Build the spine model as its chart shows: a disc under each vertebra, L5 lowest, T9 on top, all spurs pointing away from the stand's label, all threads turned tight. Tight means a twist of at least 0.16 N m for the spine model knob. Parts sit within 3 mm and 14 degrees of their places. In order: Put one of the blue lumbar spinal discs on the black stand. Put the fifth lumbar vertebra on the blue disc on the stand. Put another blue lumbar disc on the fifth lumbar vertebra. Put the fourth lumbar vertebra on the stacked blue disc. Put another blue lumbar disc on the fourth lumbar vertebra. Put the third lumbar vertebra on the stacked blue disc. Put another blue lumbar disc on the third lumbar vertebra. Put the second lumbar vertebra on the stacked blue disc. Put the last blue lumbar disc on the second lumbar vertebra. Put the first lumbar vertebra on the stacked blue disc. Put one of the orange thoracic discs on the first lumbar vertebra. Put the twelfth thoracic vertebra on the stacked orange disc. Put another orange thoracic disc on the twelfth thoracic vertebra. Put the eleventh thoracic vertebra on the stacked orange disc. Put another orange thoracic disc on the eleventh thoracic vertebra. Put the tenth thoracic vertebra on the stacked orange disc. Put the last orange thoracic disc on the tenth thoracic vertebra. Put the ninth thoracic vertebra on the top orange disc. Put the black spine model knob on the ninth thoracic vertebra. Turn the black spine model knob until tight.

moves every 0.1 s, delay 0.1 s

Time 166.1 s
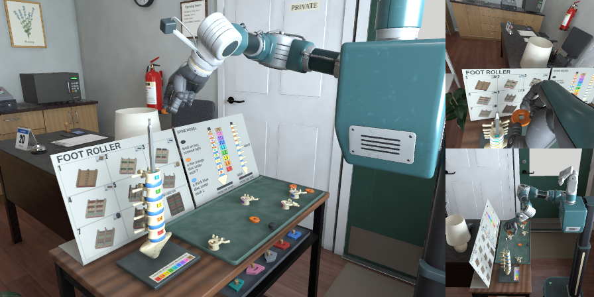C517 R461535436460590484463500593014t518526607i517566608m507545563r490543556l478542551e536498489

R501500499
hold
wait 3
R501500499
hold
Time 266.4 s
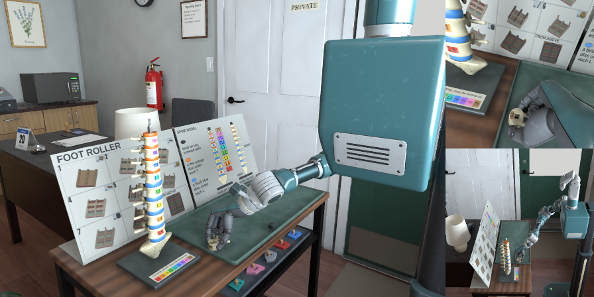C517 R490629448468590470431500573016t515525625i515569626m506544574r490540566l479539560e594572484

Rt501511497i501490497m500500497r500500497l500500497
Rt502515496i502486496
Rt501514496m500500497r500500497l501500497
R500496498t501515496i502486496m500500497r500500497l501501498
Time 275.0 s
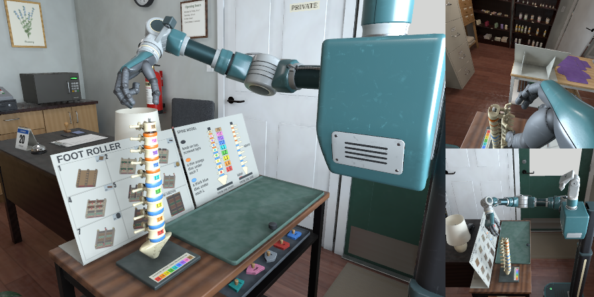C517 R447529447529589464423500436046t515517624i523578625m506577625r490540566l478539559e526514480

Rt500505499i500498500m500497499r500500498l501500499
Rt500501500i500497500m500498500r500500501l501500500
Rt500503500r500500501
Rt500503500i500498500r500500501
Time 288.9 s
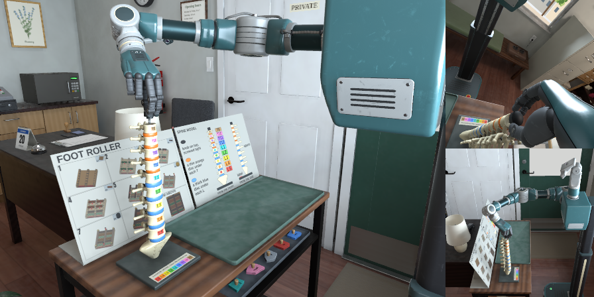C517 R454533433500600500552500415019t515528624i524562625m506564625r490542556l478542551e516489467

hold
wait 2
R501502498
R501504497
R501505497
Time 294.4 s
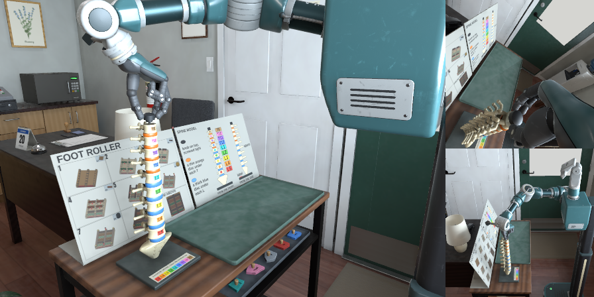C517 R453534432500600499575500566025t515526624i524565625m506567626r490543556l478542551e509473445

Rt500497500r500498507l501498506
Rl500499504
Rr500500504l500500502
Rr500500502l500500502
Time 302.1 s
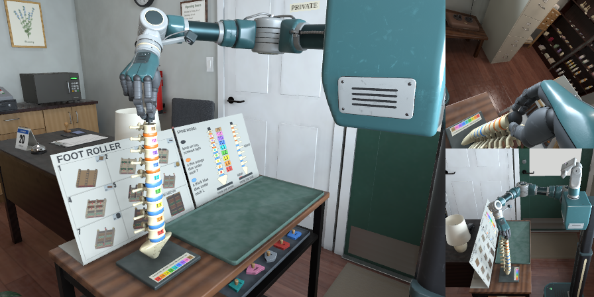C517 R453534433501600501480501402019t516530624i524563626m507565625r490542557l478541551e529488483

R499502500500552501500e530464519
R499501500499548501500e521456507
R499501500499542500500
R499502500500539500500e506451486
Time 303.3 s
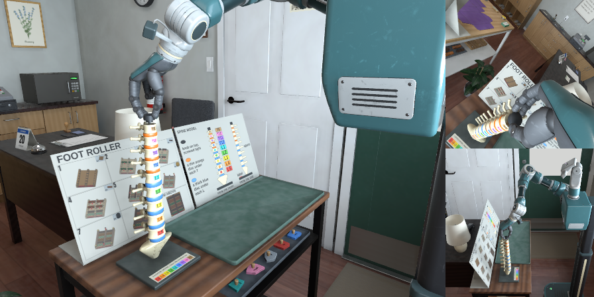C517 R453534432500600499414501551019t515528624i524562625m506564625r490543556l478541551e534453473

R500502500501554500500e468528476
R501503500501554499500e466551487
R501503501500554499500e467563489
R501503500501554499500e471556481
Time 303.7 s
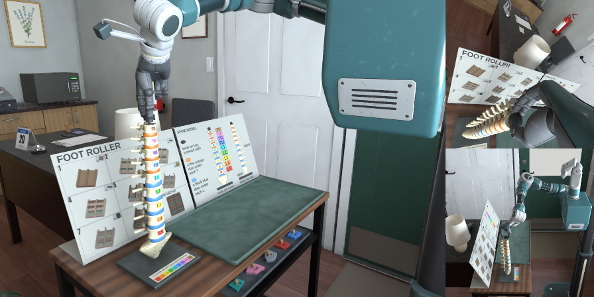C517 R452533433499600499481501598019t513528624i524561625m506564625r490543556l478541551e518468462

R502503500501554499500t503513497i499496499
R502503499501553499500e483509464
R502503498500551499500e488493462
R501501498500543499500e492491466
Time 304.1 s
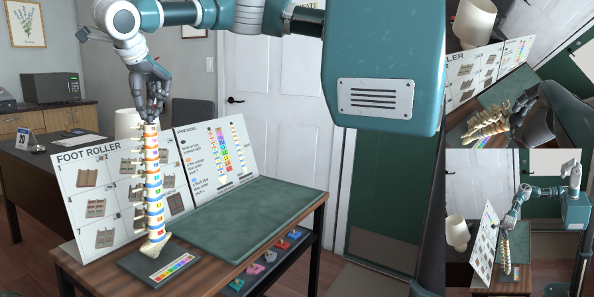C517 R452534433500600500544500590019t513528624i524561625m506564625r490543556l478541551e511476454

R501502498500532500500e494496475
R501502498500518500500
hold
hold
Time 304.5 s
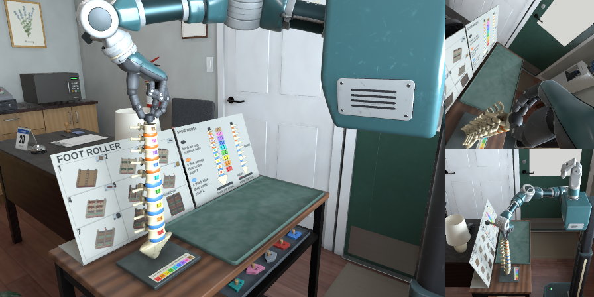C517 R453534433500600500575500566019t514529624i524562626m506565625r490543556l478541551e509473444

Rt503512497i499494498
Rt502506499i500497499m500497499
Rt499500500i500501500m500501500
Rt500499500
Rt500498500i499502500m500501500
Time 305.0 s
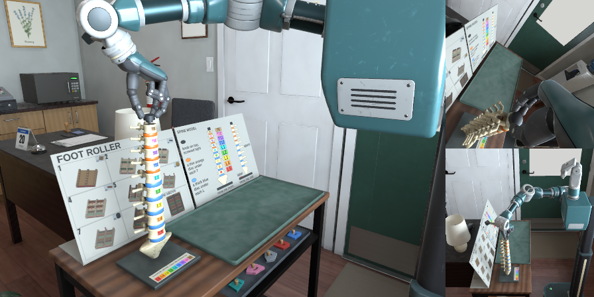C517 R453534433500600500575500566020t514529624i524563626m506565626r490543556l478541551e509473444

Rt500498500i500502500m500502500
Rt500497500i500503500m500503500
Rt500495500i500508500m500506500r500500503l500498502
Rt501496500m500504500r500498506l500498505
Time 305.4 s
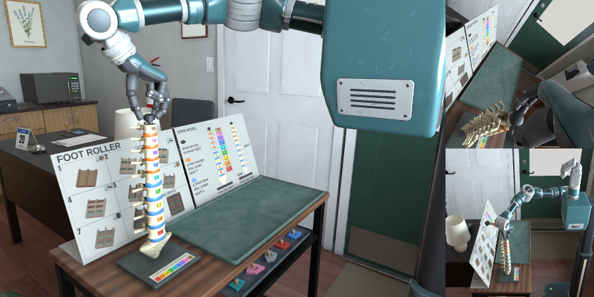C517 R452534433500600500575500566027t514526624i524566626m506569626r490543556l478541551e509473444

Ri500504500m500502500r500499504l501498505
Rr500497504l500500502
R501499500500493500500r500498504l500500502
R501499500500482500500l500500502e502499509
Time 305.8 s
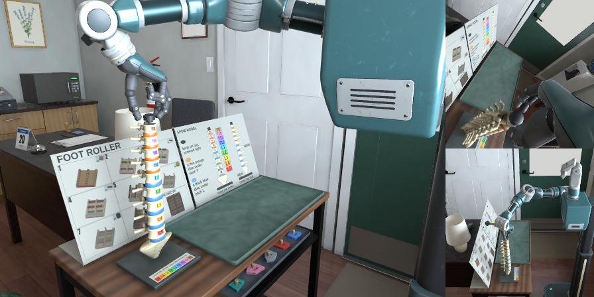C517 R452534433500600500574500567034t515522624i524572626m506572626r490541562l478539556e509473444

R502499500500468500500e505504522
R503500500500457500500r500501502l501500502e508510533
R502499500500450501500
R501499500500448501500l500500502e515502537
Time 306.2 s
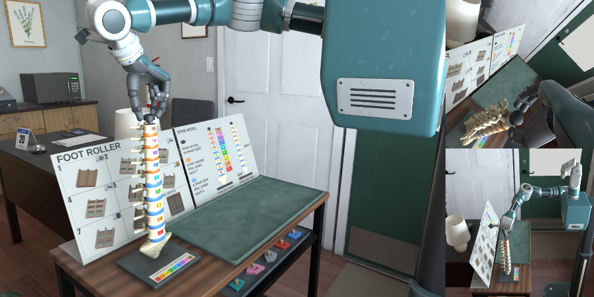C517 R452534433501600500534500594034t515522624i524572626m506572626r490540566l479539558e512474455

R501498500501447501500l500500501
R502500500500448501500
R501499500500448501500
R502500499500448500500
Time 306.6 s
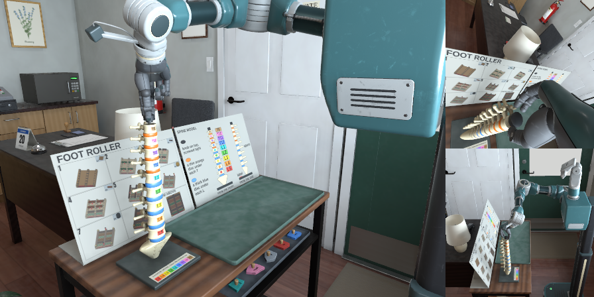C517 R452534433500600500470500595034t515522624i524572626m506572626r490541566l479539560e519473467

R501500499500447500500
R501500499500447500500e531506538
R501500500499448501500
R501499500499448500500
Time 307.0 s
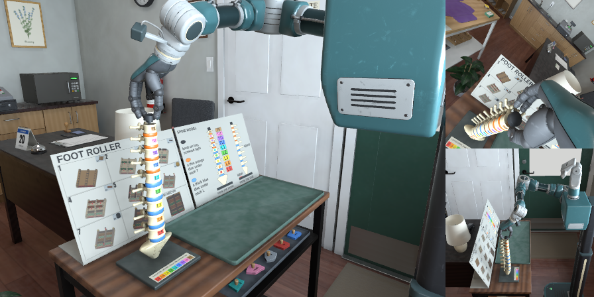C517 R453534433501600501413500549034t515522624i524572626m506572626r490541566l479539560e531474482

R500500499499450500500e524514524
R499499499499453501500
R499499499499456501500
R500500499499457500500
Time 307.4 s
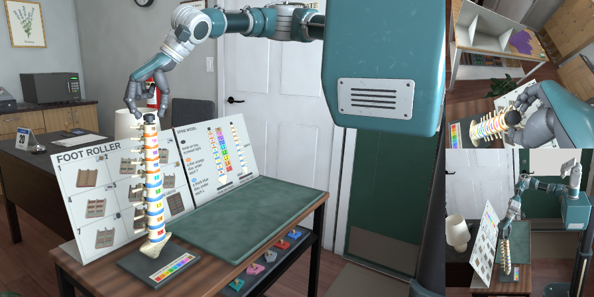C517 R453534433500600501404500473034t515522624i524572626m506572626r490541566l479539560e541481492

R500500499499458500500e497522501
R500500499500456500500
R500499499500454500500
R500500498500451500500e474522480
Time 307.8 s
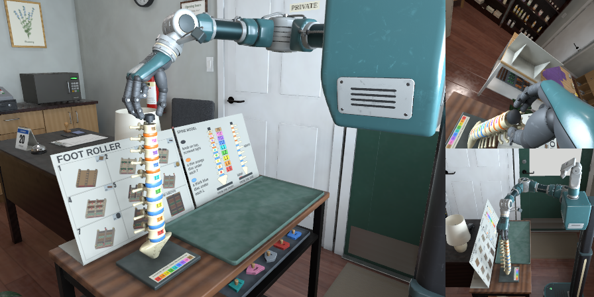C517 R453534433500600501430500428034t515522624i524572626m506572626r490541566l479539560e540487492

R500500498500449501500
R500500498500447501500e465505465
R501501498500447500500
R501500498501447500500
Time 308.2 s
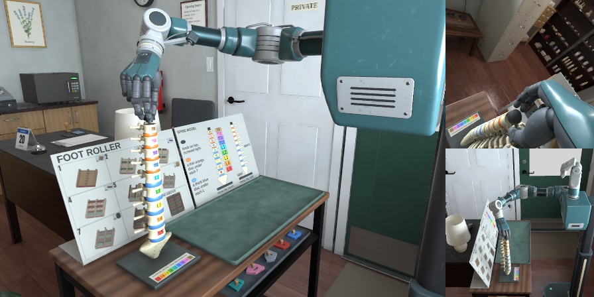C517 R453534433500600500494500400034t515522624i524572626m506572626r490541566l479539560e528494482

R501500498501447500500
R501500498501452501500
R501500498502461500500
R502500499502474500500e487482469
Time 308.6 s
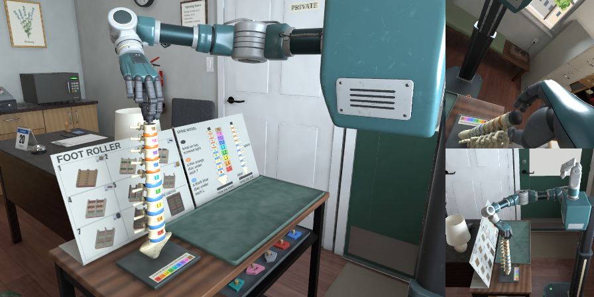C517 R453534433500600498561499421034t515522624i524572626m506572626r490541566l479539560e514493464

R502499500502487500500
hold
hold
R501500500
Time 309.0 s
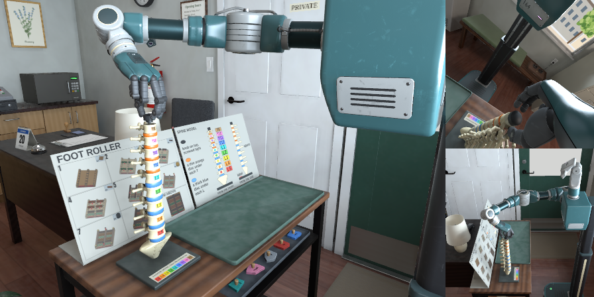C517 R453534433500600499579499438034t515522624i524572626m506572626r490541566l479539560e511488456

Rt500505500i500493499m500494499
hold
Ri500494500m500494500
Rt500504500i500496500m500495500
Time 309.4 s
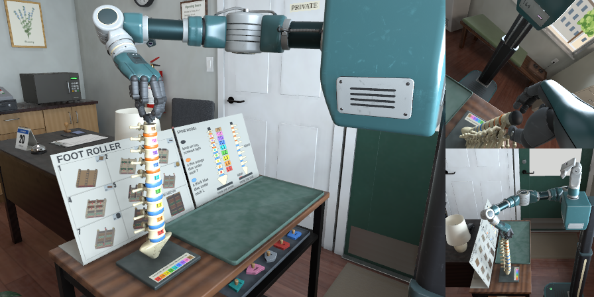C517 R453534433500600500578500438025t515526624i524566625m506567625r490541566l479539560e510488456

Rt500504500i500501500m500501500
hold
Rt500501499i499498499m500497499
Rt501505498i499494499m500493498r500500498l500500499
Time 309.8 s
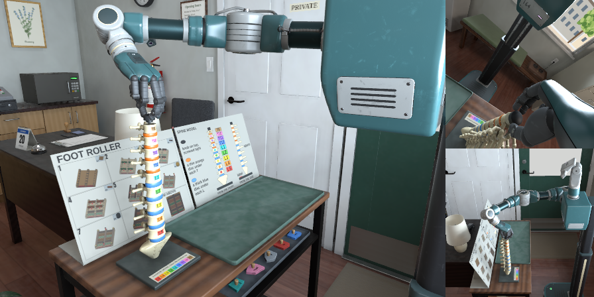C517 R453534433500600500578500438023t515529624i524567625m506568625r490541566l479539560e510488456

Rt501510497i499491498m500490497r500500497l501500497
Rt501511497
R501500500500507500500i499494499r500500497l501501497
R501501500500517500500r500500497l501500497
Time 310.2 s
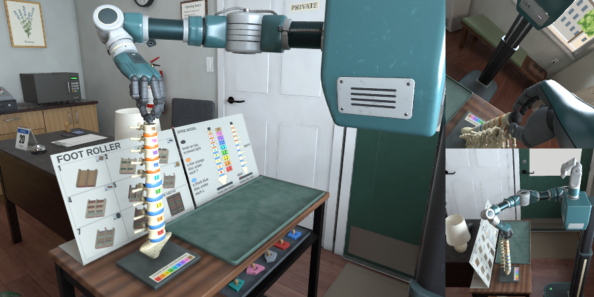C517 R453534433500600500578500438020t515530624i524564625m507565625r490540564l479539557e511488457

R501501500500530500500e513503530
R501501500500543500500r500500497l500500498
R500500500500551500500e532501551
R500500500499553500500i499494498m499493498r500500497l500500498
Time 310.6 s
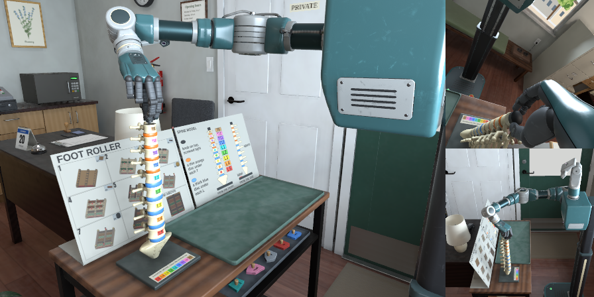C517 R453534433500600500541500409020t515530624i524564626m507565625r491540560l479539554e520489473

R500500500499554500500
R500501500500554500500i499493498r499501498l500501498e537490539
R499500500500553500500
R499500499500552500500e529470521
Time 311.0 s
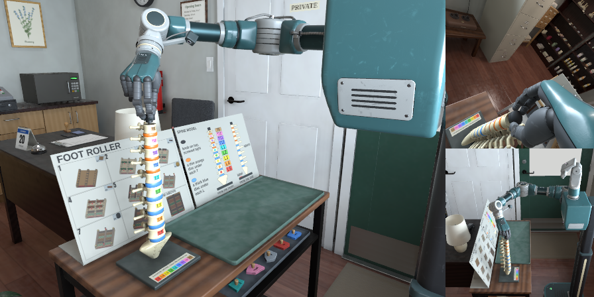C517 R453534433500600501478501403019t515530623i524564625m506566625r490540558l479540552e531487485

R499501499499549501500t500509498r500501499l500501499e524459511
R499501500499544501500
R499501500500539501500
R499501500500537500500r500501499l500501500
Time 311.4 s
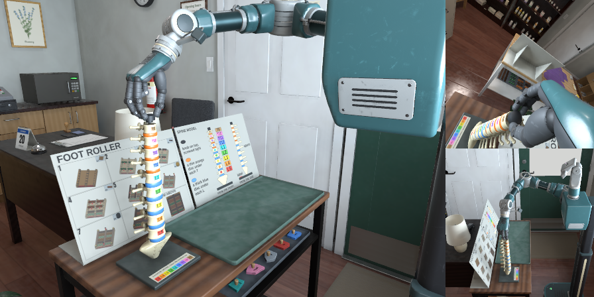C517 R453534433500600500421500438019t516530624i524564625m506564625r490542557l478541551e541472489

R499501500500537500500
R500501500500537500500e495474481
R500502500501541500500e489497489
R500502500501547499500
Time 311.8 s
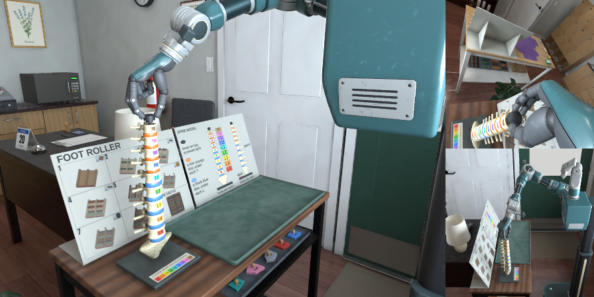C517 R453534432500600499401500485019t516529624i524563625m506564625r490542556l478542551e541457482

R499501500501552500500
R499501500501554500500
R500501500501554500500t499512497m500496499r500501500
R500501500501554499500e470506463
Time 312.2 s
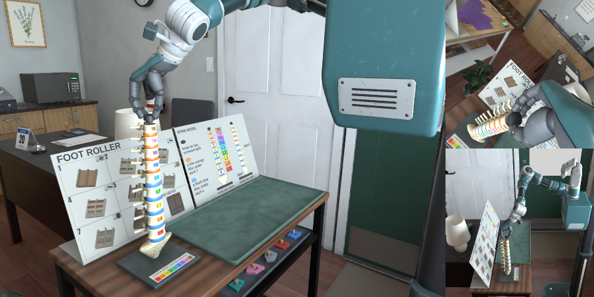C517 R453534433500600499419501559020t515528624i524562625m506563625r490543556l478542551e529455470

R500502500501553499500e468527473
R500502500501553499500e467550483
R501502500501554499500t503512497i499497499m500495498e468561483
R501502500501554499500
